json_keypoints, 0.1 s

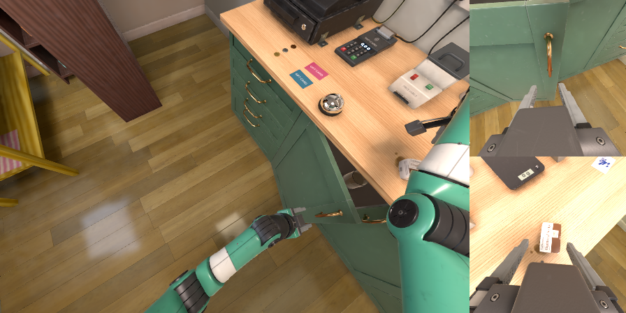R 456 -513 1007, -9 -51 -86, -99 17 0, 80. L 290 -245 772, 20 -70 -69, -95 -30 2, 45. Base. Camera 256 4 1410, 36 3 -93, 8 -100 0
{"right": {"points": [465.8, -451.7, 1109.5, 504.8, -521.4, 1006.9, 406.3, -504.3, 1006.6]}, "left": {"points": [265.2, -161.5, 854.1, 258.6, -254.8, 772.3, 320.6, -235.3, 770.9]}, "base": [0.0, 0.0, 0.000]}

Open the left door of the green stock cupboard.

{"right": {"points": [465.9, -451.7, 1108.8, 504.8, -521.4, 1006.2, 406.3, -504.3, 1005.9]}, "left": {"points": [265.4, -164.5, 852.2, 258.8, -257.8, 770.2, 320.8, -238.3, 768.8]}, "base": [0.1, -0.1, 0.000]}
